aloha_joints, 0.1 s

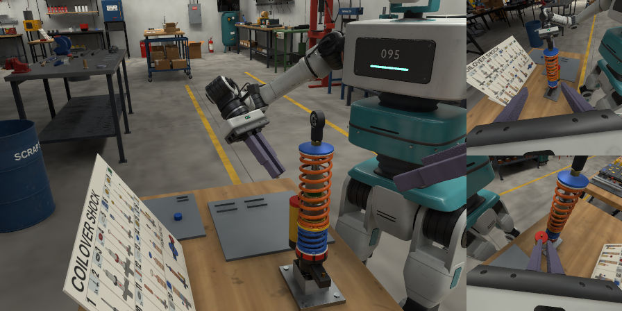R joints 40 43 -33 104 -82 89 -57, 413 -108 977, -14 70 -70, 98 21 0, 12. L joints 56 72 -42 95 -49 81 -64, 450 256 1110, 8 -82 -57, -99 -10 0, 88. Torso joints 401. Base. Camera 984 512 1357, -54 -76 -37, -81 59 -4
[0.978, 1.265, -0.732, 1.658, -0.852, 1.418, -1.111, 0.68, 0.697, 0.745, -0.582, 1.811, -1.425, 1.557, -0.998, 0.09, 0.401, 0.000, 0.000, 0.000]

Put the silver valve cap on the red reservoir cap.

[0.978, 1.266, -0.732, 1.658, -0.850, 1.417, -1.111, 0.68, 0.708, 0.659, -0.626, 1.853, -1.480, 1.555, -0.937, 0.05, 0.401, 0.000, 0.000, 0.000]
